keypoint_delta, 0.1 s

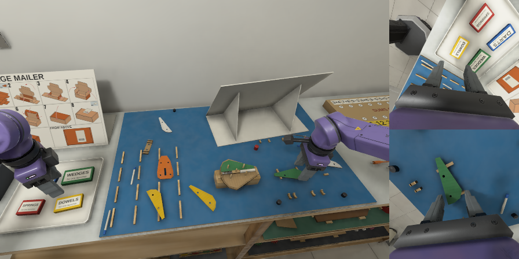R 373 579 360, 0 100 1, 15 -1 99, 50. L -380 478 254, 0 100 0, -53 0 85, 49. Base. Camera 623, 0 72 69, 100 0 0

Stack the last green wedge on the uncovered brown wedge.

R500516500500500499499500499 L500500500 B500500500
